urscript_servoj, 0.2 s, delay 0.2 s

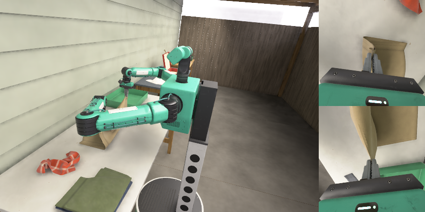R joints 89 52 -84 110 -89 96 -33, 548 -256 252, 0 -1 -100, 100 1 0, 2. L joints 86 43 -95 111 85 -83 -22, 530 174 150, -2 -1 -100, 100 0 -2, 5. Torso joints 668. Base. Camera -94 1145 845, 21 -89 -40, -96 -27 10
servoj([1.5577, 0.9147, -1.4609, 1.9231, -1.5521, 1.6711, -0.5773]) # right
rq_move(250) # right
servoj([1.5028, 0.7553, -1.6667, 1.9386, 1.4861, -1.4550, -0.3824]) # left
rq_move(244) # left
set_torso([0.668])
set_base([0.000, 0.000, 0.0000])

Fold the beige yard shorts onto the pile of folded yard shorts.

servoj([1.5800, 0.9681, -1.4308, 2.0447, -1.5064, 1.7036, -0.5057]) # right
rq_move(253) # right
servoj([1.5081, 0.7812, -1.6602, 2.0166, 1.4827, -1.4684, -0.3319]) # left
rq_move(250) # left
